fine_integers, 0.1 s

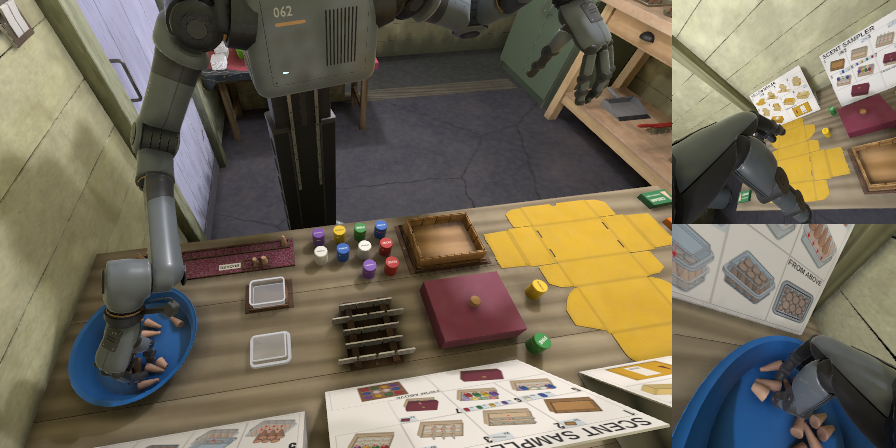R 482 -528 840, -1 2 -100, 72 -70 -2, 4, tips 17 31 123, 25 60 125, 6 43 71, -13 40 63. L 371 421 1226, 1 0 -100, -98 -17 -1, 96, tips 17 13 122, 29 -106 123, 6 -107 125, -18 -107 121. Base. Camera 796 -207 1551, -59 21 -78, 35 94 -1
48183,-52759,84043,-28732,-12138,29,405,1677,3116,12333,2466,5995,12475,560,4347,7073,-1319,4034,6291,37073,42057,122595,-24013,20142,-87,9600,1687,1264,12196,2906,-10597,12349,560,-10689,12459,-1799,-10703,12099,0,0,0

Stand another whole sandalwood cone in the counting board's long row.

48177,-52765,83937,-28719,-12132,58,0,1777,3410,12231,2474,5697,12355,560,4341,7076,-1314,4032,6252,37110,42034,122595,-24012,20144,-80,9600,1684,1262,12196,2906,-10595,12350,560,-10687,12460,-1799,-10704,12098,1,-2,0
